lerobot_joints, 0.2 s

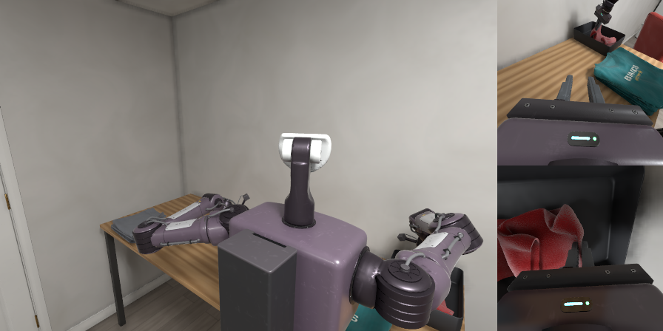R joints 98 15 -129 46 -50 19 -140, 731 -213 93, 33 1 -95, 95 3 33, 6. L joints 111 128 -107 128 -47 34 -123, 385 336 242, 61 -67 -42, -74 -67 0, 29. Torso joints 711. Base. Camera -453 -280 779, 73 64 -24, 65 -76 0
{"right_j1.pos": 97.9, "right_j2.pos": 15.0, "right_j3.pos": -129.0, "right_j4.pos": 46.1, "right_j5.pos": -50.1, "right_j6.pos": 19.0, "right_j7.pos": -139.6, "right_grip.pos": 5, "left_j1.pos": 110.7, "left_j2.pos": 128.1, "left_j3.pos": -107.1, "left_j4.pos": 128.3, "left_j5.pos": -46.7, "left_j6.pos": 33.7, "left_j7.pos": -123.3, "left_grip.pos": 26, "t1.pos": 710.9, "forward.pos": 0.0, "left.pos": 0.0, "turn_left.pos": 0.0}

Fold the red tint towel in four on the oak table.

{"right_j1.pos": 97.1, "right_j2.pos": 15.2, "right_j3.pos": -128.8, "right_j4.pos": 45.8, "right_j5.pos": -48.4, "right_j6.pos": 17.8, "right_j7.pos": -139.5, "right_grip.pos": 4, "left_j1.pos": 110.7, "left_j2.pos": 128.0, "left_j3.pos": -107.1, "left_j4.pos": 128.3, "left_j5.pos": -46.7, "left_j6.pos": 33.7, "left_j7.pos": -123.3, "left_grip.pos": 26, "t1.pos": 710.8, "forward.pos": 0.0, "left.pos": 0.1, "turn_left.pos": 0.0}
